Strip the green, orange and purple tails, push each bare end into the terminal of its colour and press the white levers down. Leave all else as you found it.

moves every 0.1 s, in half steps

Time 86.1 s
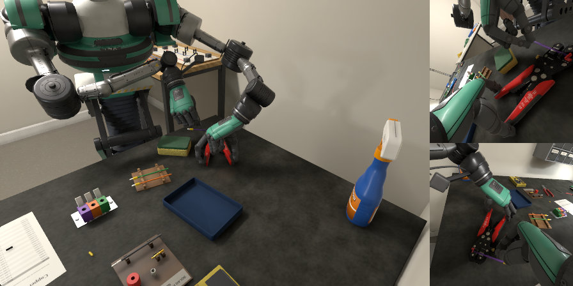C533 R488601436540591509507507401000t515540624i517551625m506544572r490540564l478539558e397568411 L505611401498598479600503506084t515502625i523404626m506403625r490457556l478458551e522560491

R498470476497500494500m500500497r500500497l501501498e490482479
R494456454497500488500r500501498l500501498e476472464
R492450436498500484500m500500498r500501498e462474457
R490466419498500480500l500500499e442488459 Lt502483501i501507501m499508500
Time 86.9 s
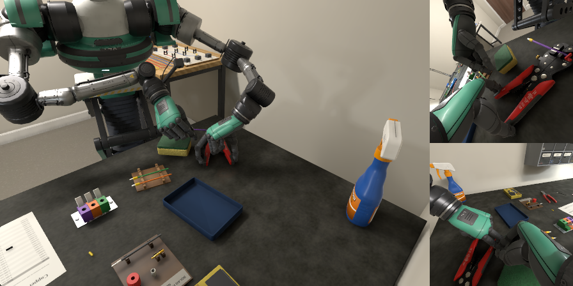C533 R486598407560580506507502400000t515540624i517551626m506544568r490541561l479540555e377565399 L505610401498598479600503506084t515502625i524404626m506403625r490457556l478458551e522560491

R492570440496500484500e452524501
R494564460497500488500e468522505
R495548472
R498528484500500496500
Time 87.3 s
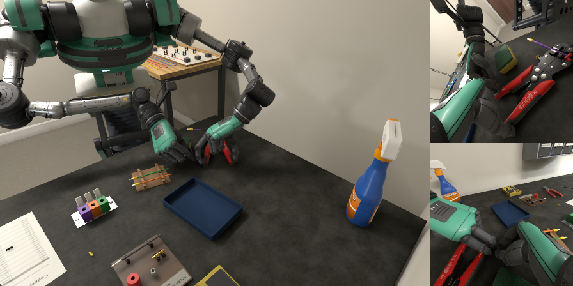C533 R485609399566575505508500400000t515539625i517551625m506544568r490541561l479540555e370569399 L505610401498598479600503506084t515502625i524404626m506403625r490457556l478458551e522560491

Rt500505498
hold
hold
hold
Rt501504499i501497499
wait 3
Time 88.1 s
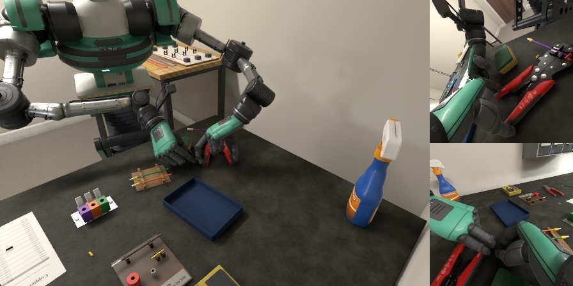C533 R485610398566575505508500400000t515540624i518551626m506544568r490541561l479540555e369569400 L505611401498598479600503506084t515502625i524404626m506403625r490457556l478458551e522560491

R504500502 L500500500506500501500t501478501i499509501m500510500
R508502501 L500500498514500501500t502463498i499517501m500518499l501501501
R510504501 L502500496520500502500t503454495i499521501m500522498l500501500
R508504501 L500500496522500502500t503453494i499522500m500523497
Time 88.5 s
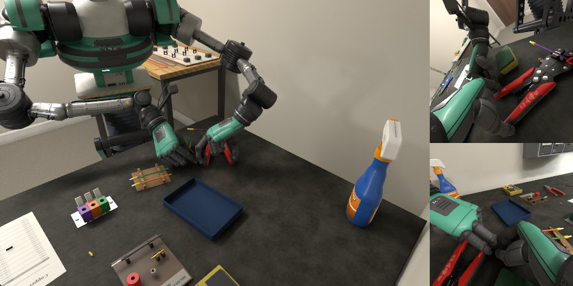C533 R487610399566575505508500400000t515540624i518551626m506544568r490541561l479540555e370570400 L505610401498599489600503506081t514500625i524405626m506404625r490457556l478459551e521560486

R512504501t500503498i500497499 L500500496520500502500
R516502500 L500500496514500501500t504454494
R520498502 L500500498508500501500m499522498l501499500
R522498504 L496500500
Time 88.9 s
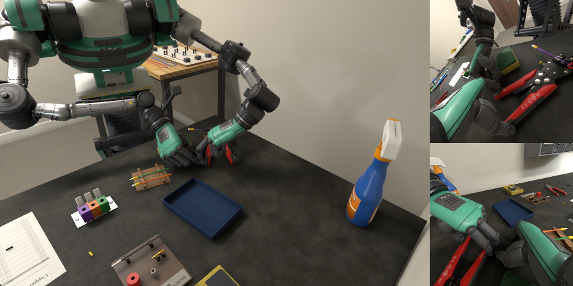C533 R489611398566575505507500400000t515540623i517551625m506544568r490541561l479540555e373570401 L506611401497600498600503507080t515501625i524407626m506406625r490457556l478458551e519559481

R524498504t502518493i504483492 L490500499
R525498506t504531483i507469481m500500499r500501499 L484500498m500519498
R523496506t505538477i509463474m501500497r500501498l500501498 L478500496
R519496506t504531483i508470481r500500497l501501498 L474502497
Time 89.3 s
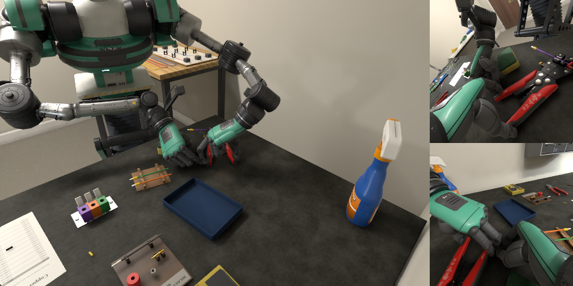C533 R491611398566575504507500400000t515542622i517550625m506544567r490542559l478541554e375570402 L505610401497600498600503507079t517506624i524411627m505412626r490457556l478458551e519559481

Rt503522488i506477487m500500497r499501497l500501498 L469502495
Rt502513493i504485493m500500497l500501498 L467502495
Rt500504497i503494498r500501497l500501498
Rt502518491i505481490m500501498l500501498
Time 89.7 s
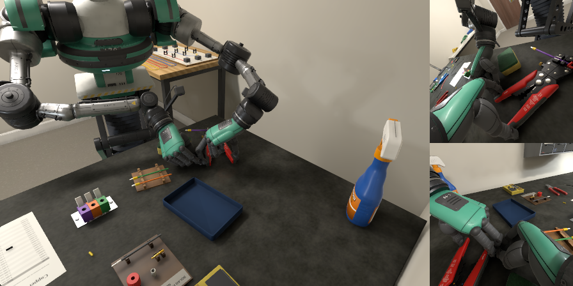C533 R490611398566575504506500400000t516541622i517550625m507544563r490542556l478542551e374570402 L504610401497600497600503508079t519508624i523414627m505415626r490457556l478458551e519559482

Rt504533481i508467478r500501499l500500499
Rt505537479i509464475
R521494508t499496503i500503502m500499512r500498511l501497509 L476504496
R523494508t500496503 L473504495
R527496507t500498502 L471504495
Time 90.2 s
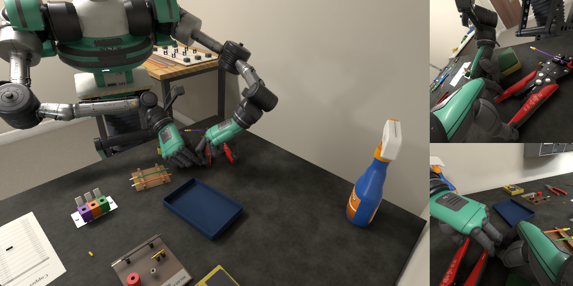C533 R490611398566575504506500400000t515542623i516552626m507543572r490540564l479539557e374570402 L504610400497600497600503508079t519508623i523414627m505415626r490457556l478458551e519559481

Rt499500501i500499500 L469504495
L467504495
Rt500502499i502492497
Rt502518492i505475489m500500497r500500497l500500498
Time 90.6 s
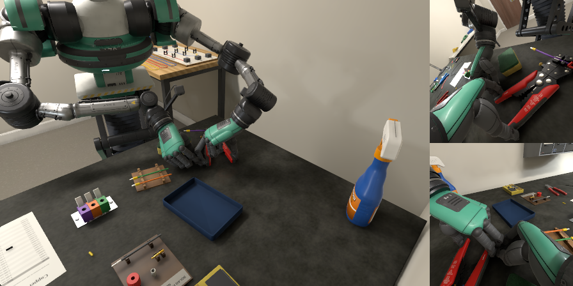C533 R490611398566575504506500400000t515542623i516553626m506544574r490541566l479539559e374570402 L503610401497600497600503508078t519510623i523416627m505418626r490457556l478458551e519560482

Rt504533482i508461477
Rt505537477i509458472m500500497r500500497l501500497
R527496511t505536478m500500497r500500497
R529496513m500500497r500500497l501501498 L467506495
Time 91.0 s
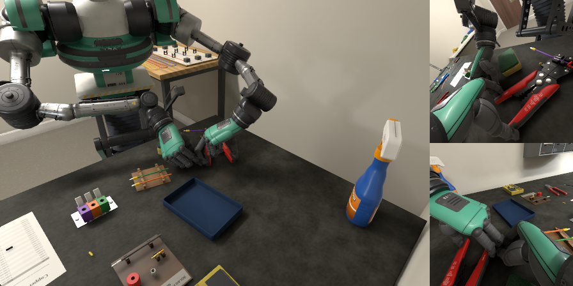C533 R490611398566575504506500400000t515544623i517552626m507544570r490541562l479539556e375571402 L503610401497600497600504508077t520510623i523416627m505418626r490457556l478458551e519560482

R532496515m500500497r500500497l500500498e526494503 L465506495
Rm500500497r500500497l500500498
Rm500500497l500500498 L467508493
R530496515m500500497r500501497l500501498
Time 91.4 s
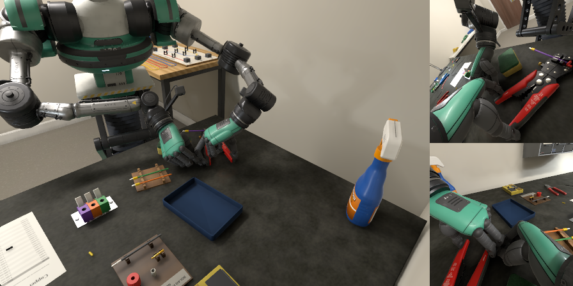C533 R490611398566575503505500400000t515544622i517552626m507544567r490540559l479540554e375570401 L503610401497600497600504509077t522511623i523417627m505420626r490457556l478458551e519560482

Rm500500497l500501498
hold
Rm500501498r499501499l500501499
Rl500501499
hold
Rr500501499
R532496517 L465508493
R532496519 L461508494
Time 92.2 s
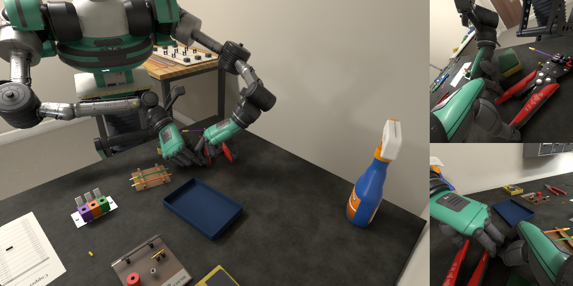C533 R490611398566575503505500400000t515544622i516552626m507545563r490543556l478542551e375570401 L503610401496600497600504509077t522511623i523417627m505420626r490457556l478458551e519560482

R534496521 L459510494
R536496523 L459510492
R536498523
R537498525i510458472
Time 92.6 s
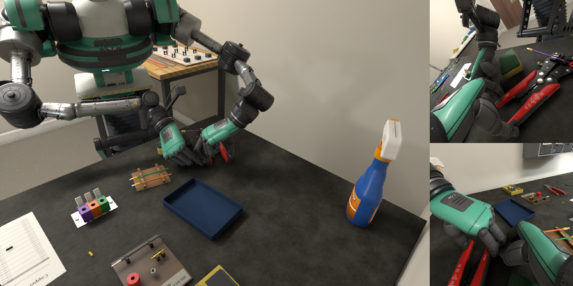C533 R491611398566575503505499400000t514546622i516553626m507545563r490543556l478542551e376570402 L501610400496600497600504508064t521505624i523424626m505429624r490457556l478458551e519560482

R534498523 L469512493
hold
hold
Rt507532480
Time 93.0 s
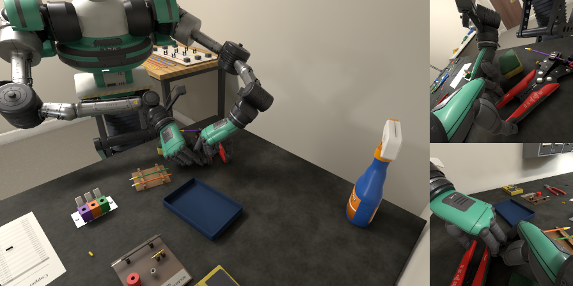C533 R491611398566575502504499400000t514547621i516553626m507545563r490543556l478542551e376570402 L501610400496600497600504508057t521500625i523426626m505431623r490457556l478458551e519560482

hold
hold
R528498517 L475510494
R524498516 L480508496
R517500510 L486506497
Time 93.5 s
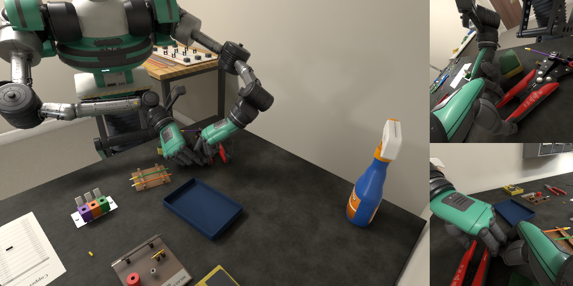C533 R491611398566575503505499400000t514547621i516554626m507545563r490543556l478542551e376570402 L501610401496600497600504508057t521499625i523425626m505430623r490457556l478458551e519560482

R511500509 L488504497
R507500505 L490502499
R500500502t506531481i509458473 L492500499
R488496501t505522488i507468482m500500502r500499502l500499501
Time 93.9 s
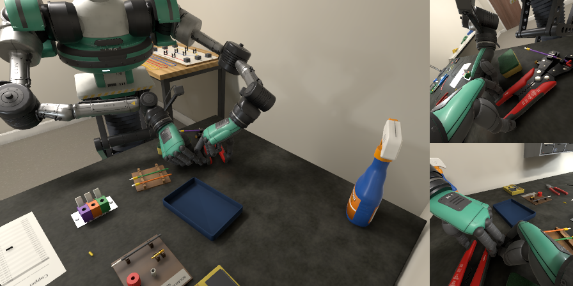C533 R490611398567574504507500400000t514546622i516553626m507545563r490543556l478542551e374571401 L502610401496600498600504508057t520492626i523419627m505423624r490457556l478458551e519560482

R476486502t502502498i502490495m500499506r500499503l501499503e479488488 Lt500453486i499519495m501514495
R477462510498496504500t501487502i499508499m500497509r500498508l501498507e482478484 Lt500456487i499522495m500518495
R482442524499492508500t501487502i499511499m500499508r500499505l500499504e494472482 Lt502459487i498524495m500522494
R487446557496484518500m500500505e511472487
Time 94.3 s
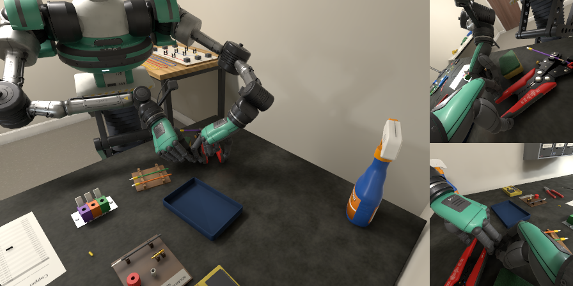C533 R485606400564577506509500400001t515537623i515564626m507543572r490541563l479539557e370568399 L501609400496600497600504506056t518489625i524417626m506419624r490457556l478458551e519560481

R488462588495478527500i500500499r500500502l500500502e531474491
R490480607495472533500i501494499e546478500 Lt503457488m499519495
R486492606493472537500i500496500r500500502e553482505
R487490600495474535500r500500502l501500501e557482511
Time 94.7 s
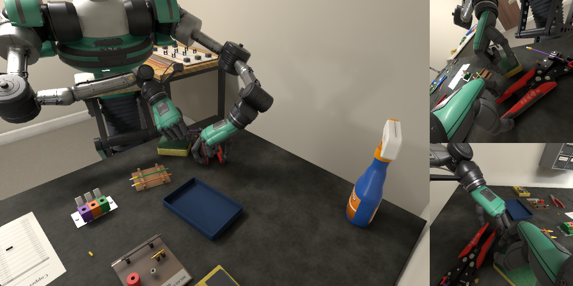C533 R482602419545589511526499403007t515532624i515564625m507543574r490541565l478539558e378563398 L501610400497600498600503506056t518490625i523418625m506420624r490457556l478458551e519560481

R487492592495476533500l501500501e557484513
R491494573497480526500
R493496551498486518500
R497498526499494510500
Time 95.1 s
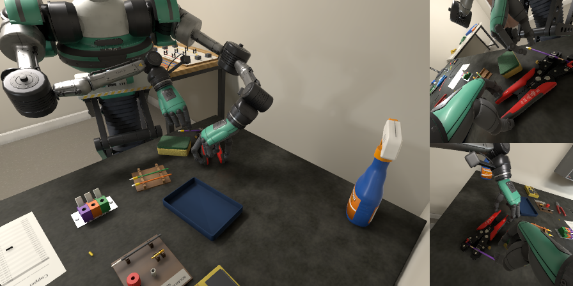C533 R479601434526596514538503408006t515532624i515562625m507543574r490541566l479539559e388561401 L501610401497600498600503506056t518490625i523417625m506420624r490457556l478458551e519560481

Lt504457488
hold
hold
R503504508502504496500
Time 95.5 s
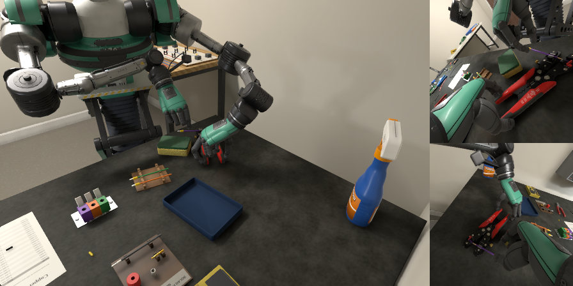C533 R479601436524596513539503408006t515532624i515562625m507543574r490541566l479539559e389561401 L501610400497600498600503506056t519490625i523417625m506420624r490457556l478458551e519560481

R508512517503508492500
R510518523505512489500
R510520521503512490500
R508520515503510492500
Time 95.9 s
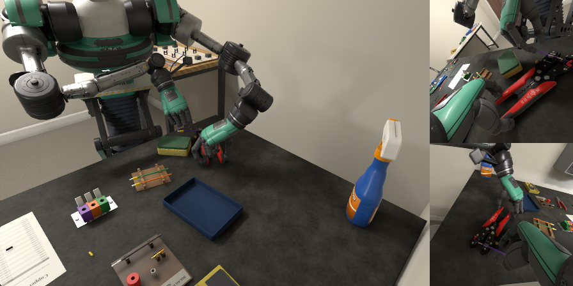C533 R481604439531594514533503406006t515532624i515562625m507543574r490541566l479539559e390564404 L501610400497600498600503506056t519490625i523417625m506420624r490457556l478458551e519560481

R505522510501506494500 Lt504457488
R500522504
R498520502
R498512500
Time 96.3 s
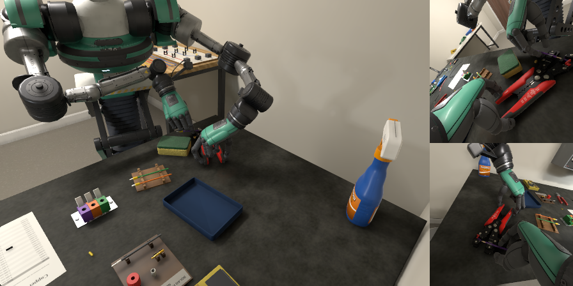C533 R482608440534593514530503405006t515532624i515562625m507543574r490541566l479539559e390567406 L501610400497600498600503506056t520490625i523417625m506420624r490457556l478458551e519560481

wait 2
Rt500501500i500497500
Rt500504500i501495500
Ri500497500
Rt500504500i500500499
